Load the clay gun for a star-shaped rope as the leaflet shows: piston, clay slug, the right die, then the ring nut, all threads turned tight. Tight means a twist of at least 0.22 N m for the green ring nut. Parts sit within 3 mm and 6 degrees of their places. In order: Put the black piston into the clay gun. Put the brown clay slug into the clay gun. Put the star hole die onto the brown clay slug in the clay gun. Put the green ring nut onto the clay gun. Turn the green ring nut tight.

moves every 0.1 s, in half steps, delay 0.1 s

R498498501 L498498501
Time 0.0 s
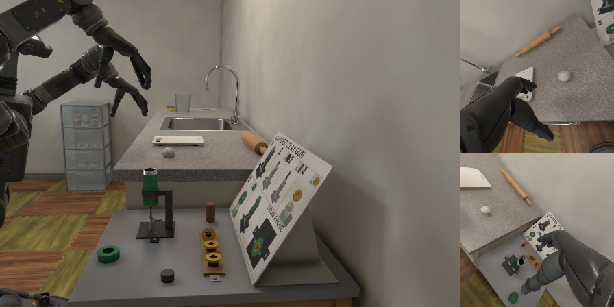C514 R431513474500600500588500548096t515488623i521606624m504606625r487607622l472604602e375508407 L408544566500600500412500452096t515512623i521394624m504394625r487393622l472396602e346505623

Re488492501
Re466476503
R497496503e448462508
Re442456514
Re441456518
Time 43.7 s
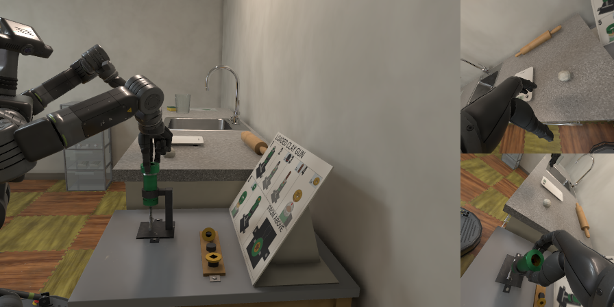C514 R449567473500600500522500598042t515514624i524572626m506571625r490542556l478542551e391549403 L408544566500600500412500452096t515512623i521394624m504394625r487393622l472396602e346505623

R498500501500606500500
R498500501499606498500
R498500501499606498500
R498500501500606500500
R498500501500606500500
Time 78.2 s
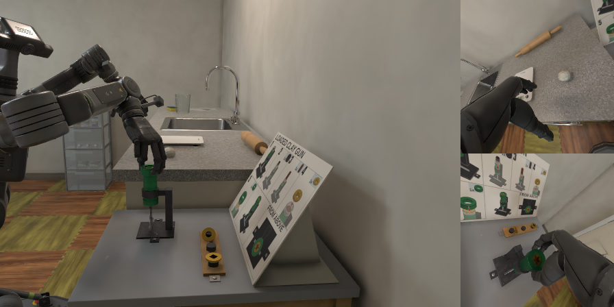C514 R449568472501600500565499424039t505519623i527572625m506574625r490542556l478541551e406527418 L408544566500600500412500452096t515512623i521394624m504394625r487393622l472396602e346505623

R497496497501524502500t523535489i494484496
R501496502500512500500
Rt523536488m500487495
hold
hold
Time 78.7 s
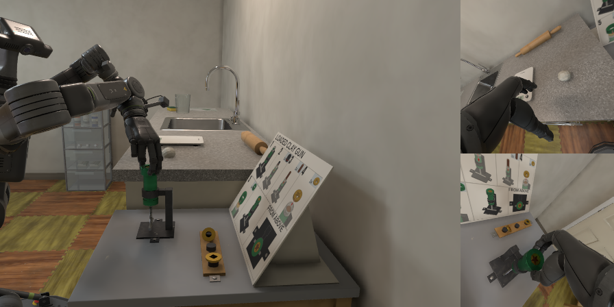C514 R448568471501600499558498419039t507519624i524573625m506573625r490543556l478542551e406524419 L408544566500600500412500452096t515512623i521394624m504394625r487393622l472396602e346505623

Rt513519497i498491498m499493498
R503494503502502501500t499500500i500499500m499500500
Rt500499500i500501500m500501500
R501492504t501499500i500502500m500502500
R499474502502498499500t502499500i500503500m500502500
R498452501500490500500t502499500i500503500m500503500e489482497
R503438489501480502500t505493500i500508500m500508500r500498504l501498502e477484483
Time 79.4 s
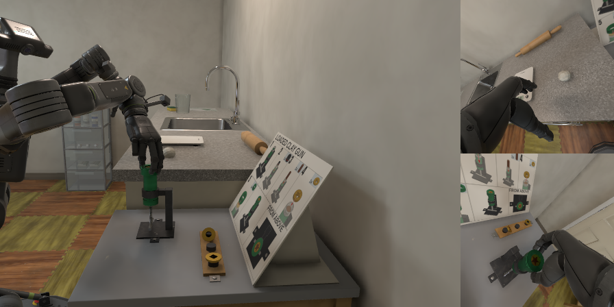C514 R449565472501600500559499420046t506515624i524576625m506575625r490543556l478542551e406522419 L408544566500600500412500452096t515512623i521394624m504394625r487393622l472396602e346505623

R510436475501470502500t507489500i500512500m500513500l501497503
R515452465500464500500t507487501i500515500m500515500r500498507l500498505
R517470462500462500500i499509500m500510500r500500504l500499503e479554462
R520484459500462500500t503496501r500500503l500500502e480564464
R523488454500460500500r500500502l501500502e479568466
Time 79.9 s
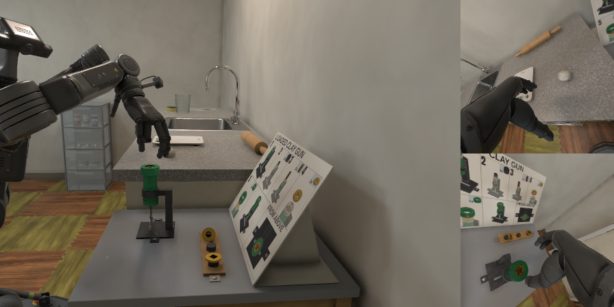C514 R452554465500600500579500439075t513502624i524591626m506592625r490541562l478539556e400530411 L408544566500600500412500452096t515512623i521394624m504394625r487393622l472396602e346505623

R524486452499460498500t501500500r500500502
R522486453499460498500r500500502l501500502
R522486453499462498500r500500502l500500502
R521488455498464499500
R517490462498470499500
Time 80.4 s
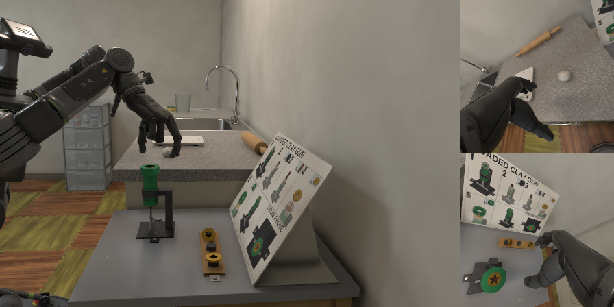C514 R459551452500600500595500469075t515502625i523591626m506592625r490541565l479539559e394543405 L408543566500600500412500452096t515512623i521394624m504394625r487393622l472396602e346505623

R512492474500478500500r500499501
R505494486
R499496496500496500500
hold
hold
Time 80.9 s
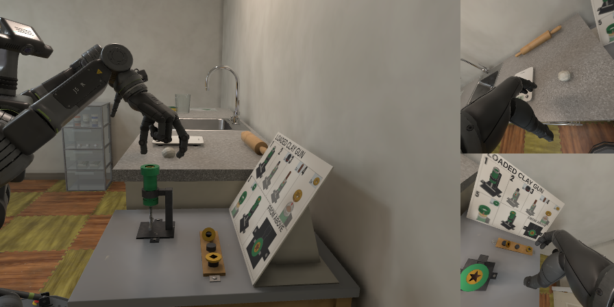C514 R462550447500600500598500482075t515501625i523591626m506592625r490540566l478539559e392545404 L408544566500600500412500452096t515512623i521394624m504394625r487393622l472396602e346505623

hold
hold
hold
hold
hold
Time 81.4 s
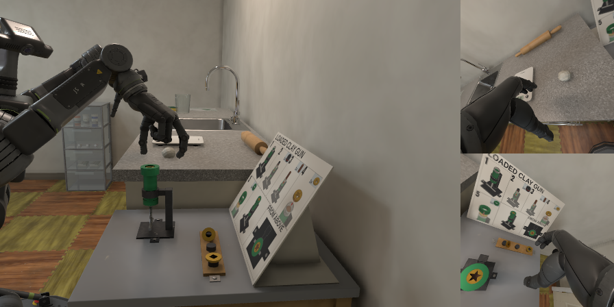C514 R461550448500600500598500482075t515501625i523591626m506592625r490540566l478539559e392545404 L408544566500600500412500452096t515512623i521394624m504394625r487393622l472396602e346505623

hold
hold
hold
hold
hold
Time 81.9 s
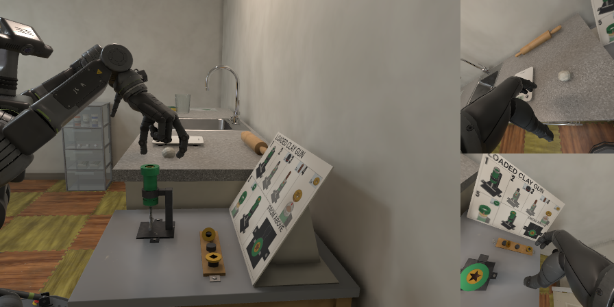C514 R461550448500600500598500482075t515501625i523591626m506592625r490540566l478539559e392545404 L408544566500600500412500452096t515512623i521394624m504394625r487393622l472396602e346505623

done
